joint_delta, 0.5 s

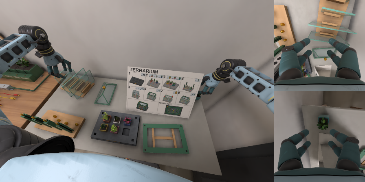R joints 80 38 -90 57 -88 69 7, 630 -283 121, 16 14 -98, -97 -17 -18, 52, tips 19 -34 131, 19 34 131, -19 34 131, -19 -34 131. L joints 84 81 -81 76 -92 93 -3, 445 559 221, 0 0 -100, 100 3 0, 46, tips 19 31 131, 19 -31 131, -19 -30 131, -19 30 131. Torso joints 764. Base. Head 15 53. Camera 127 21 635, 58 15 -80, 26 -97 0

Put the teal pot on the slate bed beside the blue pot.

R494498499499496489503501t500500500i500500500m500500500r500499500 L500499500499500500500499t500501500i500500500m500500500r500500500 B500500500
